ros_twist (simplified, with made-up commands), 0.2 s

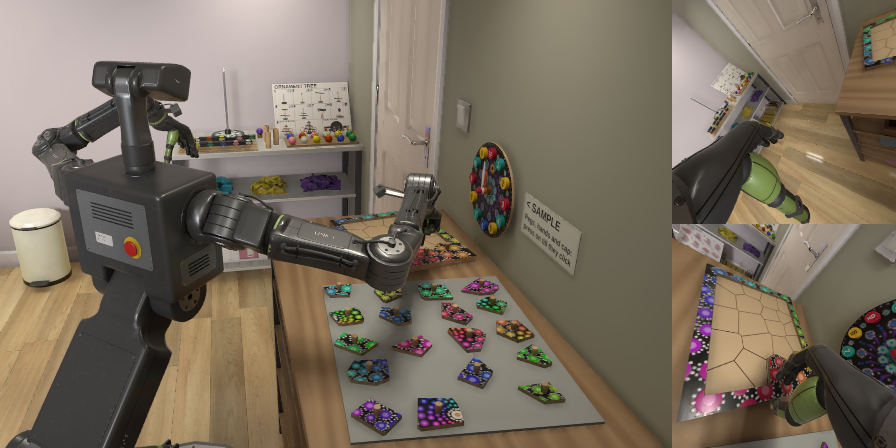R 525 -429 80, 0 0 -100, 98 21 0, 26, tips 15 26 124, 24 67 126, 7 67 125, -10 40 66, -21 39 60. L 413 269 234, 0 0 -100, -100 0 0, 96, tips 15 12 123, 21 -106 124, 4 -106 125, -13 -107 122, -28 -104 102. Base. Camera -800 -935 748, 80 45 -40, 49 -87 0

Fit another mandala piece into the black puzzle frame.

right_twist: {linear: {x: -0.217, y: 0.002, z: 0.005}, angular: {x: -0.01, y: 0.00, z: 1.06}}
right_gripper: {position: 0.026}
right_thumb: {thumb_x: 0.000, thumb_y: 0.000, thumb_z: 0.000}
right_index: {index_x: 0.000, index_y: 0.000, index_z: 0.000}
right_middle: {middle_x: 0.000, middle_y: 0.000, middle_z: 0.000}
right_ring: {ring_x: 0.000, ring_y: 0.000, ring_z: 0.000}
right_little: {little_x: 0.000, little_y: 0.000, little_z: 0.000}
left_twist: {linear: {x: -0.001, y: -0.002, z: 0.001}, angular: {x: 0.00, y: 0.00, z: 0.00}}
left_gripper: {position: 0.096}
left_thumb: {thumb_x: 0.000, thumb_y: 0.000, thumb_z: 0.000}
left_index: {index_x: 0.000, index_y: 0.000, index_z: 0.000}
left_middle: {middle_x: 0.000, middle_y: 0.000, middle_z: 0.000}
left_ring: {ring_x: 0.000, ring_y: 0.000, ring_z: 0.000}
left_little: {little_x: 0.000, little_y: 0.000, little_z: 0.000}
cmd_vel: {linear: {x: 0.000, y: 0.000}, angular: {z: 0.00}}
